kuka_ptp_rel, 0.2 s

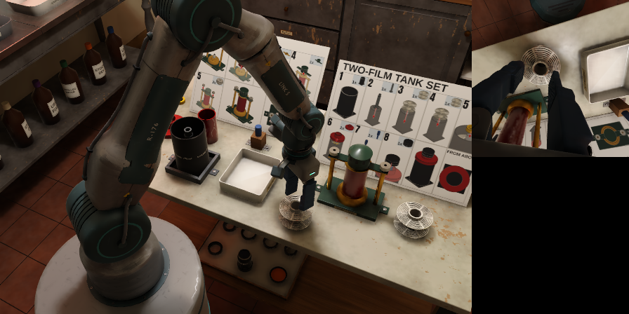R joints 29 27 124 5 29 -4, 419 -206 93, 2 4 -100, 50 86 4, 46. Torso joints 243. Base. Camera -276 -473 945, 61 37 -70, 49 -87 -5

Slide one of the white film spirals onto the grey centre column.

PTP_REL {A1 0.05, A2 2.04, A3 -0.06, A4 0.16, A5 -1.40, A6 0.26}
